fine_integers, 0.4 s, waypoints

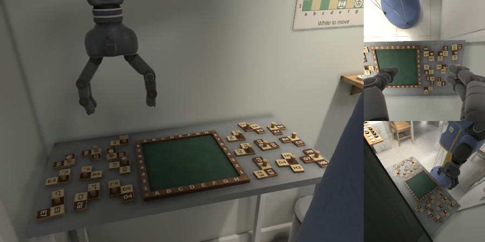R 585 374 262, 0 0 -100, 0 100 0, 116, tips 0 -73 177, 15 66 178, -15 66 178. Camera -42 312 514, 88 -12 -45, -15 -99 -2
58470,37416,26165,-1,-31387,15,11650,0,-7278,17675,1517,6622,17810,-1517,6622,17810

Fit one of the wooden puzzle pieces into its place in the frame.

58353,37441,26252,2,-31393,9,8740,0,-6014,17672,1517,4707,17800,-1517,4707,17800
